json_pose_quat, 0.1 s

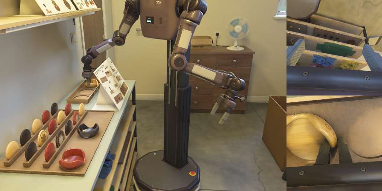R 174 -676 34, 0 0 -100, 78 62 0, 14. L 86 412 70, 35 -29 -89, 64 77 0, 110. Base. Camera 1253 969 696, -67 -64 -37, -69 73 -2
{"right": {"position": [0.174, -0.676, 0.034], "rotation": [0.002, -0.433, -0.901, 0.000], "gripper": 0.014}, "left": {"position": [0.086, 0.412, 0.070], "rotation": [0.221, 0.331, 0.914, -0.081], "gripper": 0.110}, "base": [0.000, 0.000, 0.000]}

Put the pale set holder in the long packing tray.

{"right": {"position": [0.174, -0.676, 0.033], "rotation": [0.003, -0.433, -0.901, 0.001], "gripper": 0.028}, "left": {"position": [0.086, 0.411, 0.070]}}
